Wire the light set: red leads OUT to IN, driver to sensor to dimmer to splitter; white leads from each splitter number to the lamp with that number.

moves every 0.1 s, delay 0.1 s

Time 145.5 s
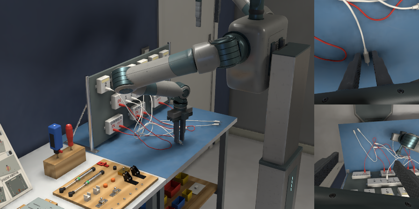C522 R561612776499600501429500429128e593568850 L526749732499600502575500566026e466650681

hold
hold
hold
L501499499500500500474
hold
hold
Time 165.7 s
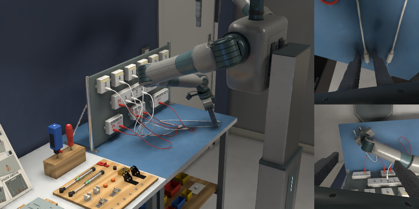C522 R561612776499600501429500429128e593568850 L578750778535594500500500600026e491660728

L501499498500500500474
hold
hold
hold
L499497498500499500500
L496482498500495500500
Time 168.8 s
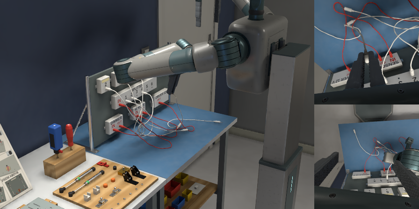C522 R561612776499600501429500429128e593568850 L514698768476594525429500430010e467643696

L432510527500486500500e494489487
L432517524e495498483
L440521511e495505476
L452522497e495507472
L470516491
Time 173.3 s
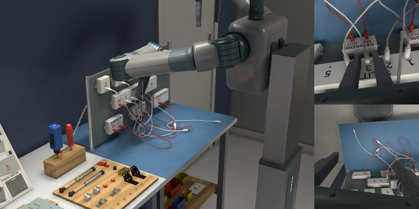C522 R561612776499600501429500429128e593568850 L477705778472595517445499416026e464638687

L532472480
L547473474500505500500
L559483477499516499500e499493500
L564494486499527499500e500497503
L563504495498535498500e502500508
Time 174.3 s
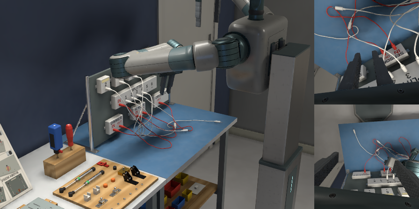C522 R561612776499600501429500429128e593568850 L511700772486595528410500457026e464636690

L549514511498542499500
L548514511497542499500e507500525
L547514512498542500500e509499529
L547514511498542500500
L547515512498542500500
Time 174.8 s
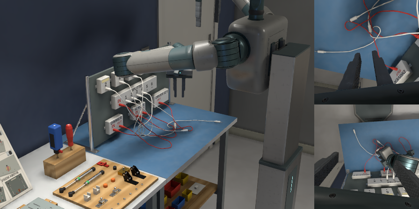C522 R561612776499600501429500429128e593568850 L530706776504596528401500512026e467637698

L546515512498542501500
L546515512498542501500
L546516512498543501500
L546517512499542501500
L546518512499542501500
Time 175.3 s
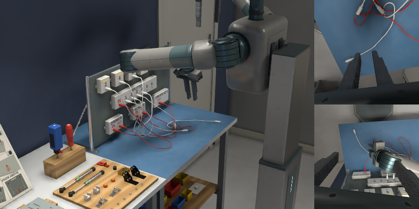C522 R561612776499600501429500429128e593568850 L547712781516597519423500564026e473638713

L546519511499542502500
L546520512499542502500
L546523512500542502500
L545526512500542502500e540509545
L545531511500542502500e542510543
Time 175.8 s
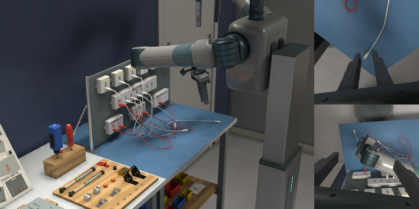C522 R561612776499600501429500429128e593568850 L565720786521598506469501595026e485640731

L542534511500540502500
L535539508500533502500
L526537506501524501500
L515527502501514501500
hold
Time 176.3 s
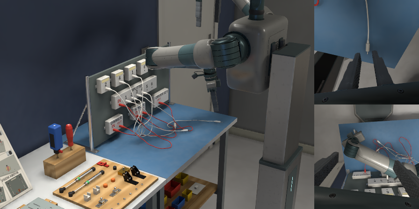C522 R561612776499600501429500429128e593568850 L580734791519598495517501598026e501646745

hold
hold
hold
hold
L501509499500503500500
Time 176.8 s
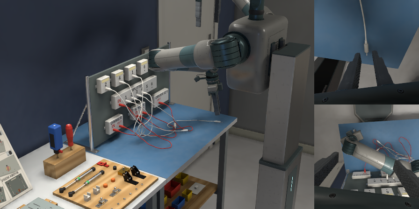C522 R561612776499600501429500429128e593568850 L581737791519598495523501597026e503648747

L500520499500505500500
L500528499500506500500
L500529499501506500500
L500526498
L500521498
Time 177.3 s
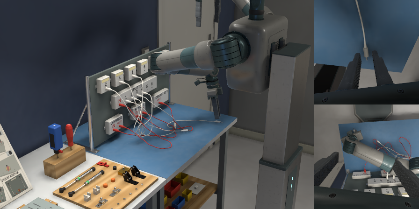C522 R561612776499600501429500429128e593568850 L581744791518598494528501596026e505652746

L500513499
hold
L500502499500500500500
hold
hold
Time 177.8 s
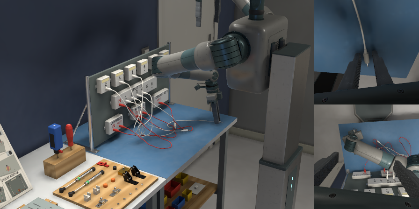C522 R561612776499600501429500429128e593568850 L581750791518598494530500595026e506656746

hold
L500499498500500500474
hold
hold
hold
L499490499500498500500
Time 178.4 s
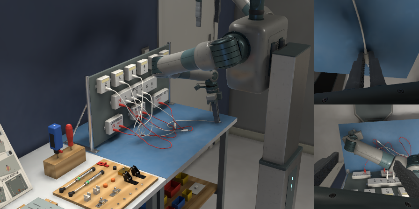C522 R561612776499600501429500429128e593568850 L581750791518598494530501595011e506656746

L496473500500494500500
L491455500500485500500e480473496
L485443501500476500500
L480439501500468500500
L477442501500463499500
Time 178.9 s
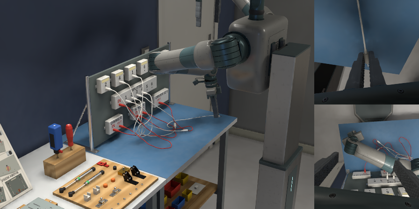C522 R561612776499600501429500429128e593568850 L579740792519598496518500598011e502649745

L476447501500461499500
L475451501500460499500
L475454502500460500500
L475457502500460500500
L475459502500459500500e481476485
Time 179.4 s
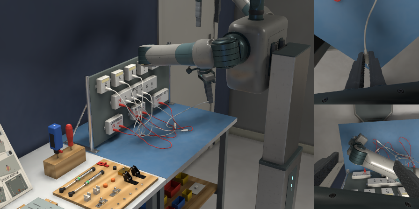C522 R561612776499600501429500429128e593568850 L570719793519598506468500595011e491639738

L475461502500459500500e482477485
L475462502500459500500
L475464501500460500500
L474464502500460500500
L474465501500460500500
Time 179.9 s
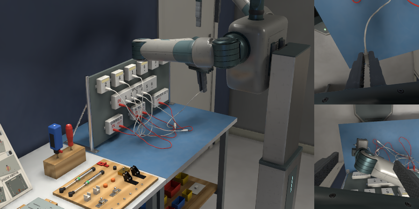C522 R561612776499600501429500429128e593568850 L560704794513598515424500564011e484631733

L474465502500460500500
L475466502500460500500
L475466502501460500500
L473466503501459500500
L473467503501459500500
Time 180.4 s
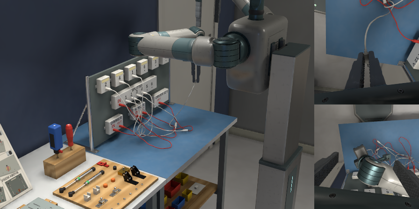C522 R561612776499600501429500429128e593568850 L550691795504598520401500517011e481623730

L472467503500459500500
L471467503500460500500e499475498
L470468504500460500500
L469469505500460500500
L468469506501460500500
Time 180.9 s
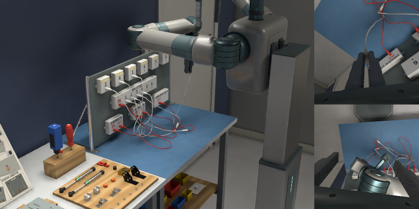C522 R561613776499600501429500429128e593568850 L539679797493598519407500463011e480615729

L463473509501460501500
L457477513501461501500
L451490520500468501500
L445506527500479500500
L445519530
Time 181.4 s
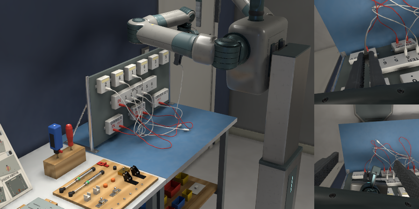C522 R561612776499600501429500429128e594568850 L524670802484598513438500422011e480608728

L451524529e499516501
L463520521501499501500
L478512513
hold
hold
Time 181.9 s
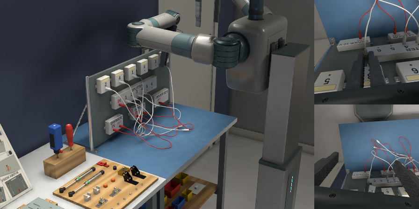C522 R561612776499600501429500429128e593568850 L507677812483598511446500416011e480613729

hold
hold
hold
L497499499
L495499501
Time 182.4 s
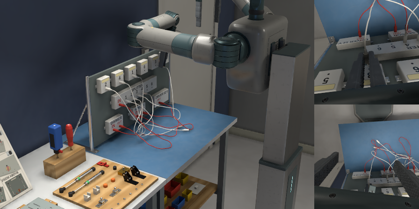C522 R561612776499600501429500429128e593568850 L506677813482598512445500416011e480613729

L492499503
L491499504
L490499505
L490498505
L490498506
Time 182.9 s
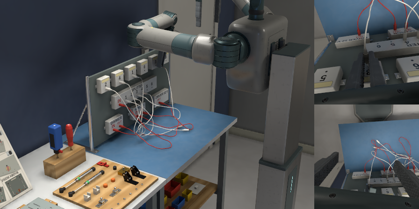C522 R561612776499600501429500429128e593568850 L503677814483598511445500416011e480613729

L490498505
L490498506
L490498506
L490498506
L490498506
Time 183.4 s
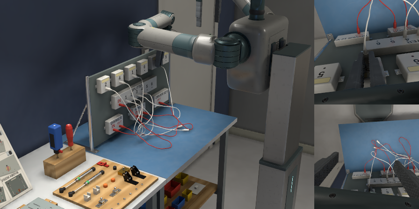C522 R562612776499600501429500429128e593568850 L501677816484598510445500416011e481614730

hold
hold
L494498503
L497499501
L498499500
